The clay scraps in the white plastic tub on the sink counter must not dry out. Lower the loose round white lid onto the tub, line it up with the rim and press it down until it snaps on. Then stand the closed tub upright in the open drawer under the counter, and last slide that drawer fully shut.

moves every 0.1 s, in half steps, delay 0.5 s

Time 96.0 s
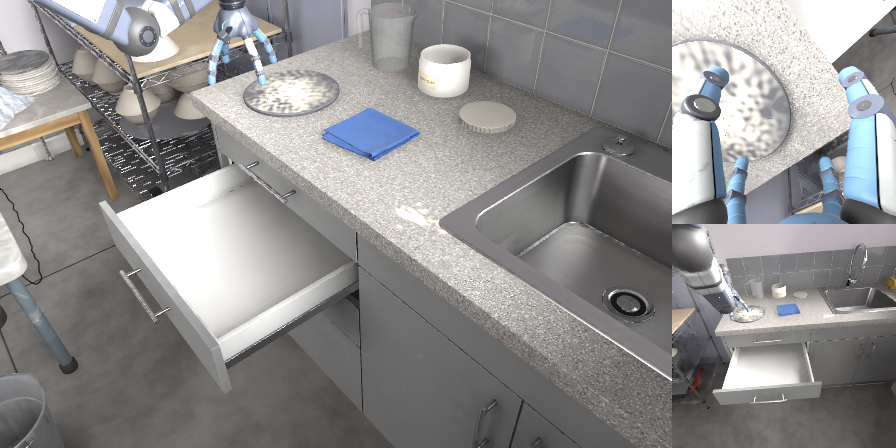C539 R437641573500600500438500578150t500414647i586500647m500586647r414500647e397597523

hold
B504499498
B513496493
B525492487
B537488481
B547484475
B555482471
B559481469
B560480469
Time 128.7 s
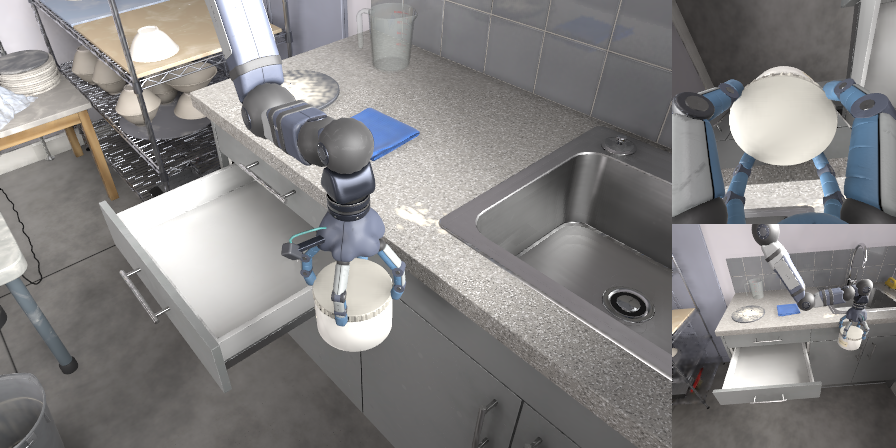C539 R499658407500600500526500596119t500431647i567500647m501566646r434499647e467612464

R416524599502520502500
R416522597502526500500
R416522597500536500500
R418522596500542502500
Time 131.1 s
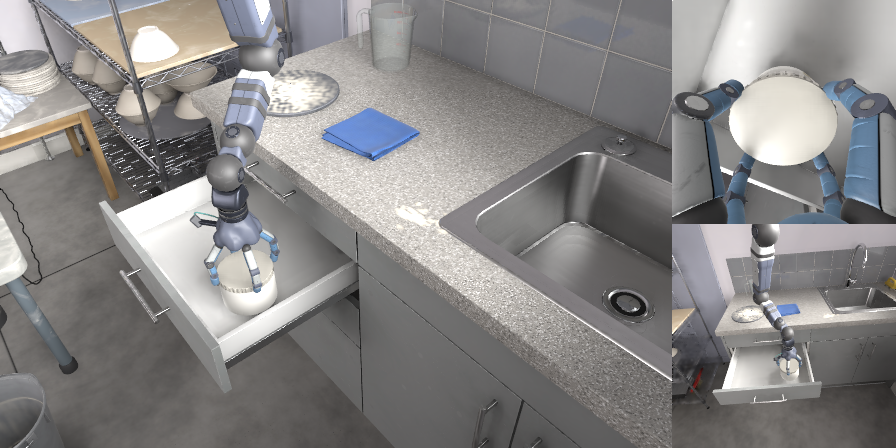C539 R441711473500600500587500549119t500431647i567500647m501566646r434499647e457615529

Ri501500500r500500501
Rt500497500i502500500m500502500r498500500
Rt500494500i507500500m500506500r493500500
Rt500493500i508500500m499510500r491500500
R500500500t500496500i505500500m499507500r494500500
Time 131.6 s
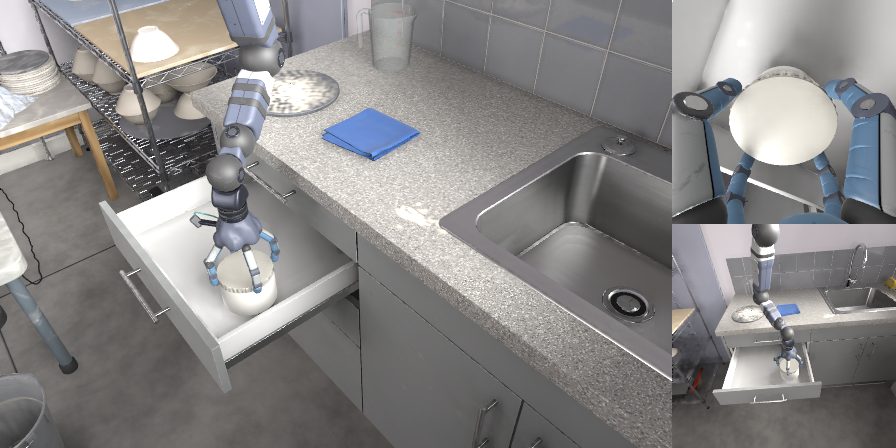C539 R441711473500600500587500549123t500429647i569500647m501569647r431500647e457615529

Rm499503500
R500496500t500501500
R500474500
R498450500500502500500t500501500
R486438496498508502500
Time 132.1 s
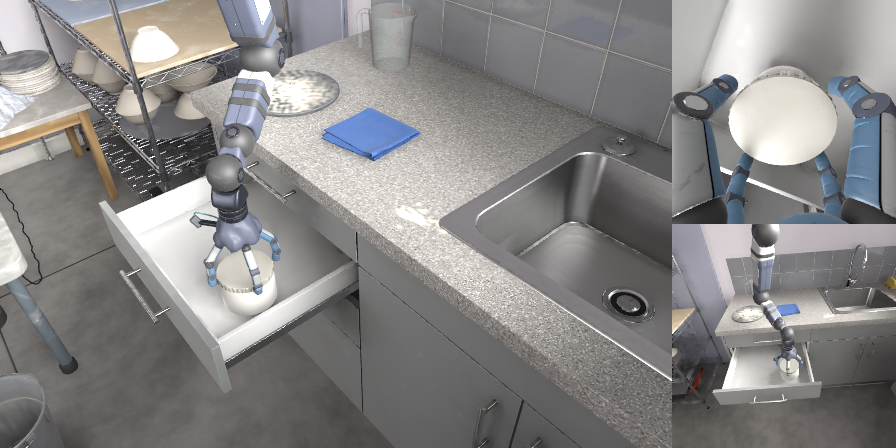C539 R441711473500600500587500549135t500423647i575500647m501574647r425500647e457615528

R472438486498516502500
R451456477498520502500
R428476464498522502500
R409490457498526502500
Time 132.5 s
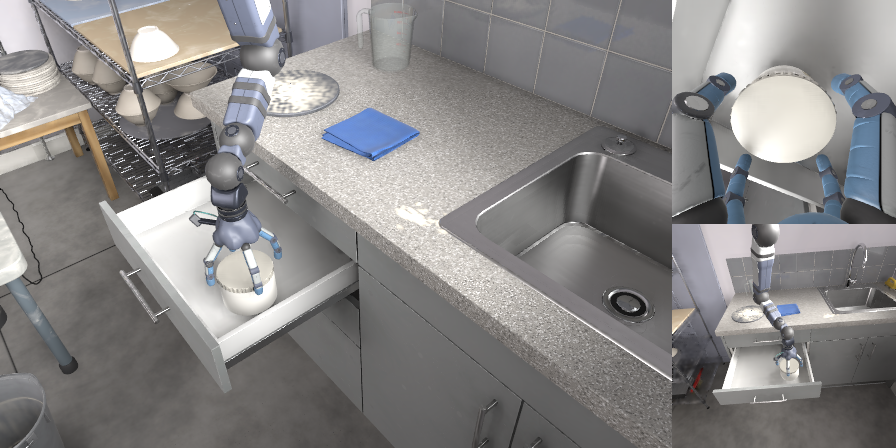C539 R441709473500600500587500549139t500422647i577500647m500577647r423500647e457615529

R396498449500530502500
R388500448502530500500
R388500448500530500500
R390500448500530500500
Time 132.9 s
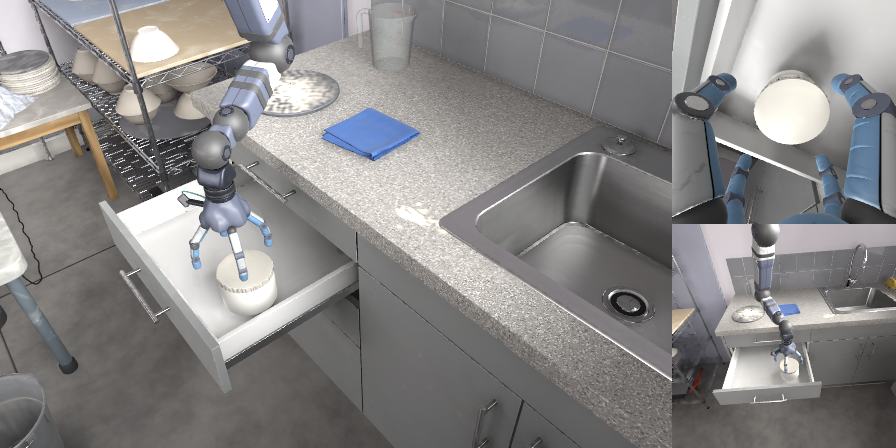C539 R435697470499600498592502540138t500423647i577500647m500577647r423500647e463614529

R392500449500530500500
R402504452500528500500
R418516462502524498500
R443538474502518498500
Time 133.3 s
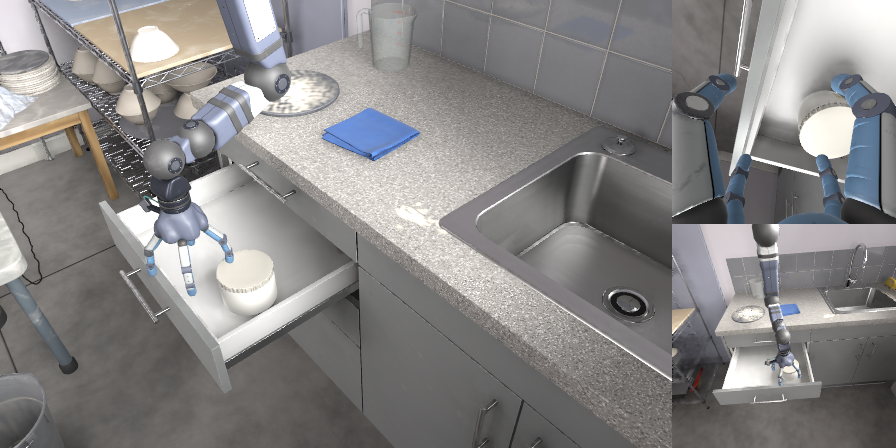C539 R414696459498600498598502520138t500423647i577500647m500577647r423500647e459620509

R464556483502510498500
R487562494
R496554497500502500500
R502534500
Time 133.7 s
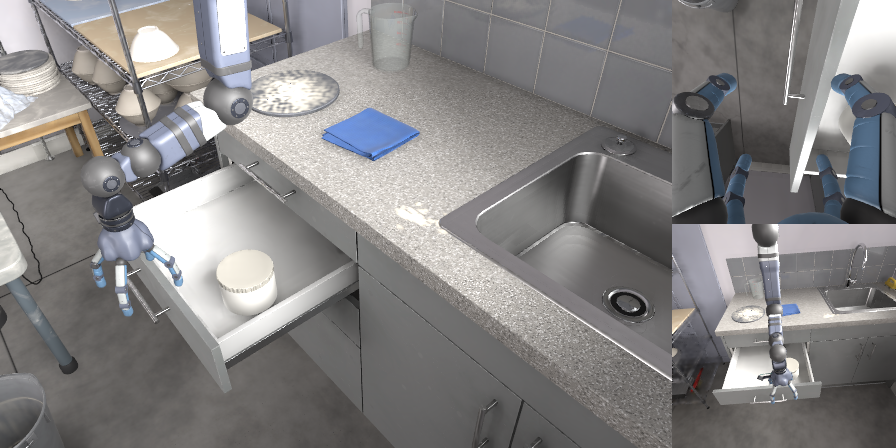C539 R391696448498600498600502498138t500423647i577500647m500577647r423500647e442621492

hold
hold
hold
R513500510
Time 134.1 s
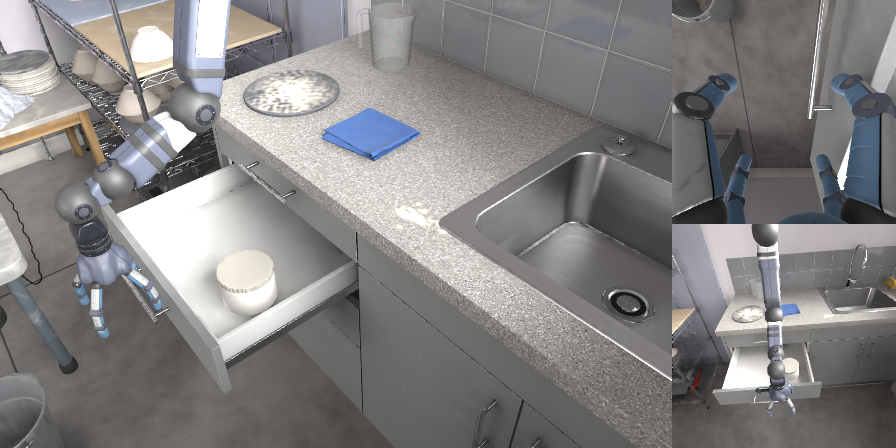C539 R382707444500600500599500489138t500423647i577500647m500577647r423500647e430618483

R524500519
R536502529
R540500532
R549500537
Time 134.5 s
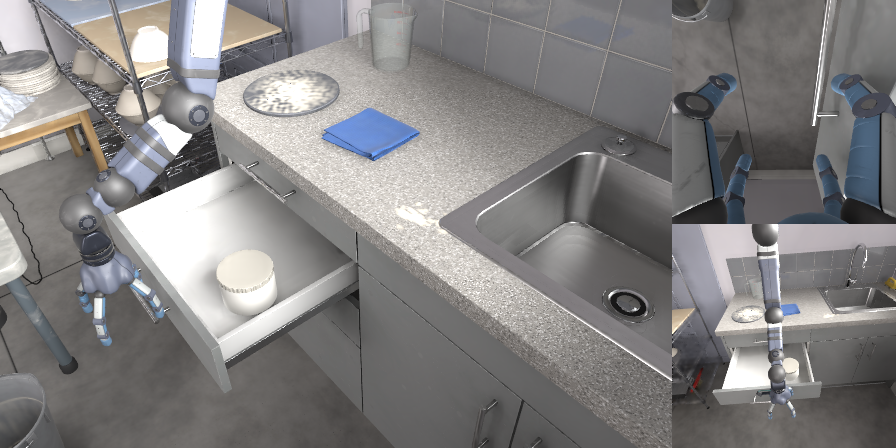C539 R382711444500600500599500488138t500423647i577500647m500577647r423500647e428618481

R566504551i503503499m503502499
R577504559i505504499m504504499
R580504564502500498500i505505499
R582508564507500493500i505505498m504504499
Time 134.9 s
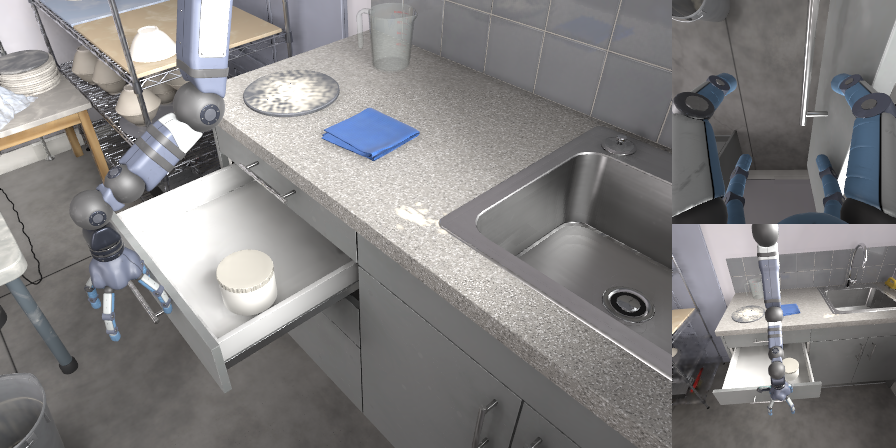C539 R386711448500600500599500488138t500423647i577500647m500577647r423500647e433619486

R584512564512500486500i505504498m504504499
R582512564513500482500i505504498m504504499
R582512566515500482500
R584512566515500482500
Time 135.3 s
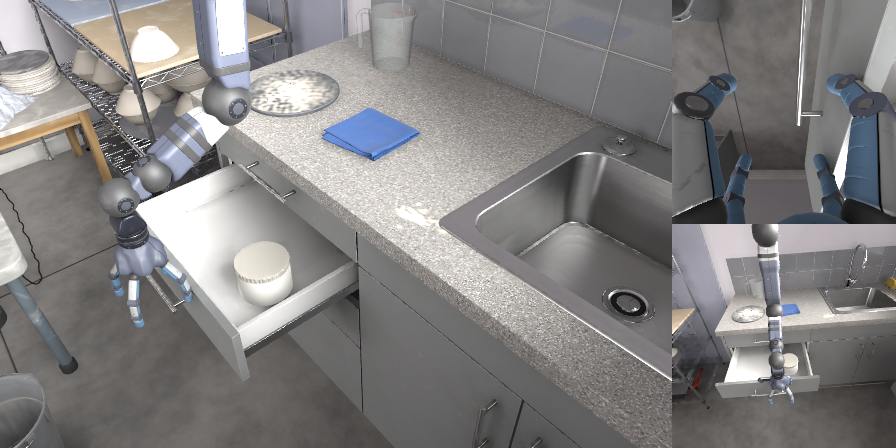C539 R397711456500600500599500488135t500423647i574497648m498575647r423500647e445621495

R584512566515500482500
R584512566515500482500m503504499
R582512564515500480500i505503498m503503498
R582512564515500480500
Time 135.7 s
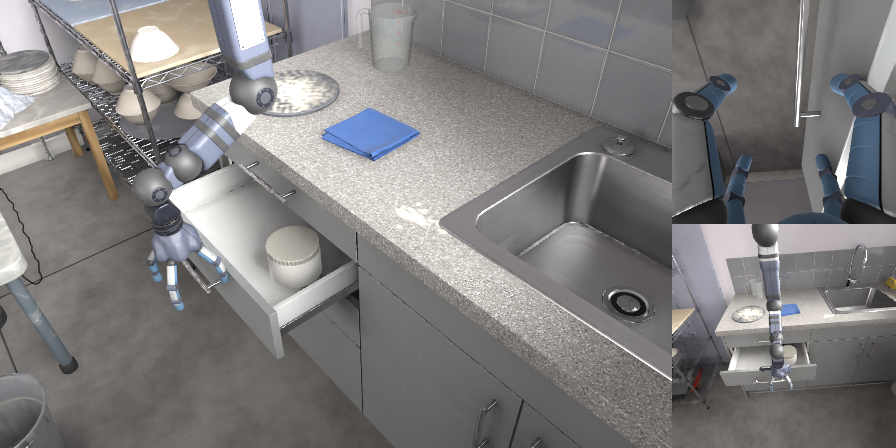C539 R413712469508600506599493488137t500423647i576500647m500576647r423500647e456621503

R578510561515500482500m503504498
R569508554512500486500i506503499
R560506547512500488500
R549506539510500489500
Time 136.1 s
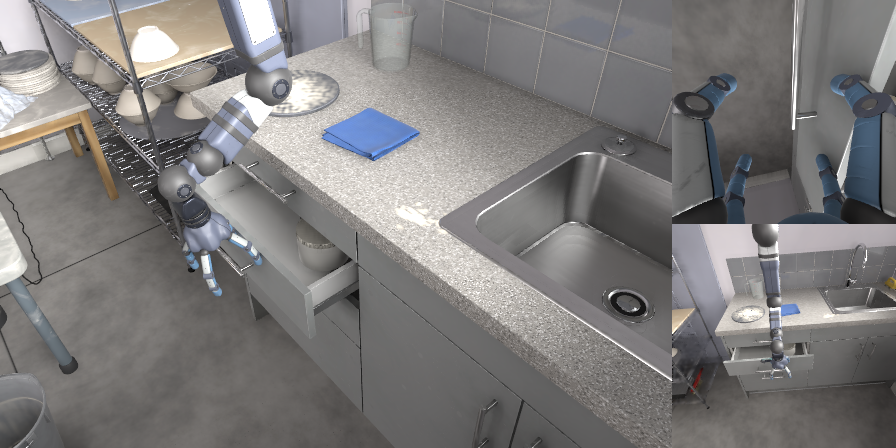C539 R430715483519597515598482487137t500423647i576500647m500577647r423500647e463619509

R540506532507500491500
R531504524505500493500i504502499m501503500
R522502517505500495500m500501501
Ri498498501m498498501
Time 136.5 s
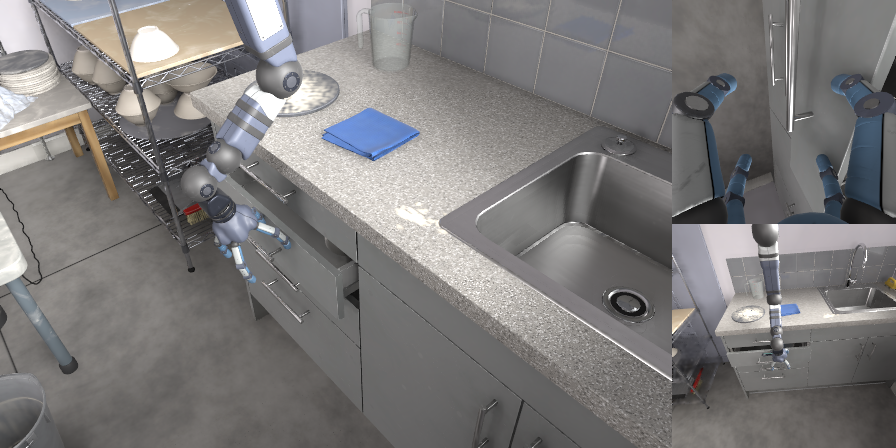C539 R445717495531592524595472485138t500423647i577501646m501577646r423500647e468618513

Ri497499501m498497501
Ri497499501
R502502502m499498501
Ri498500500m500499500
